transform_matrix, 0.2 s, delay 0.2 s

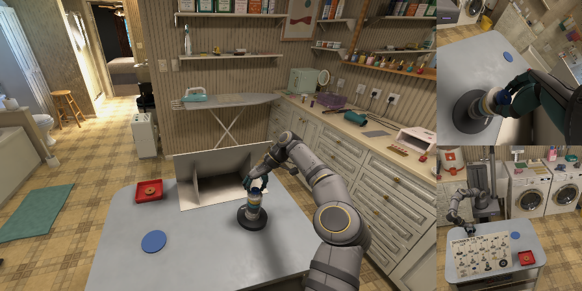R 526 -115 1021, 0 0 -100, 8 100 0, 35, tips 13 16 104, 18 63 106, 3 63 105. Base. Camera 28 139 1537, 84 -19 -51, -22 -98 0
matrix: -0.997 0.075 0.001 0.526 0.075 0.997 -0.003 -0.115 -0.001 -0.003 -1.000 1.021; gripper: 0.035; thumb: 0.013 0.016 0.104; index: 0.018 0.063 0.106; middle: 0.003 0.063 0.105
base: 0.000 0.000 0.000

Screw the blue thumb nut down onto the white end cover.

matrix: -0.997 0.075 -0.005 0.526 0.075 0.997 -0.002 -0.115 0.005 -0.002 -1.000 1.021; gripper: 0.022; thumb: 0.013 0.022 0.104; index: 0.018 0.056 0.105; middle: 0.003 0.056 0.105
